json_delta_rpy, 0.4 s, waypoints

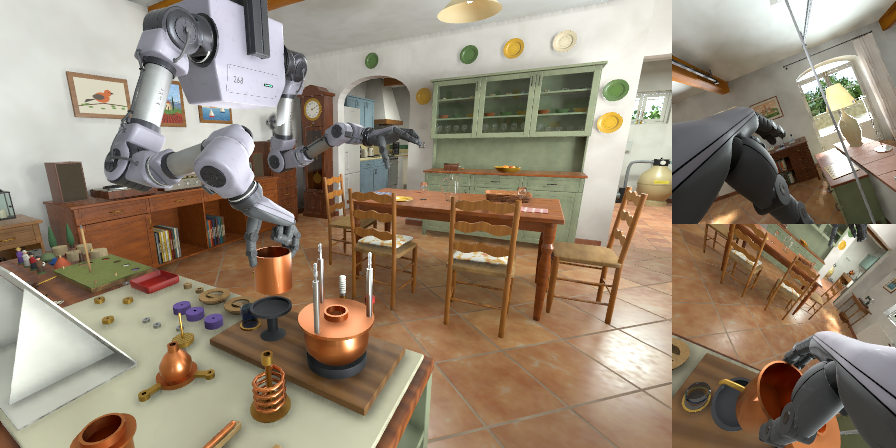R 373 -284 233, -1 -2 -100, 22 98 -2, 73, tips 15 4 124, 25 91 125, 5 92 125, -12 43 56, -28 40 50. L 457 248 426, 66 -26 -71, -75 -13 -65, 96, tips 15 12 123, 26 -105 124, 5 -106 125, -16 -106 122, -40 -102 103. Base. Camera 836 -771 467, -51 83 -25, 85 52 -1

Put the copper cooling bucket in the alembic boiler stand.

{"right": {"position": {"x": -24.0, "y": 12.1, "z": -46.0}, "rotation": {"roll": 0.7, "pitch": -0.8, "yaw": 10.5}, "grip": 0.60, "thumb": {"thumb_x": 1.7, "thumb_y": 23.9, "thumb_z": -0.9}, "index": {"index_x": -1.0, "index_y": -11.8, "index_z": 0.2}, "middle": {"middle_x": 0.0, "middle_y": -11.8, "middle_z": -1.0}, "ring": {"ring_x": 0.1, "ring_y": 0.1, "ring_z": 0.0}, "little": {"little_x": 0.3, "little_y": -0.4, "little_z": 0.4}}, "left": {"position": {"x": 0.0, "y": 0.1, "z": 0.0}}, "base": {"forward": 0.1, "left": 0.1, "turn_left": 0.0}}
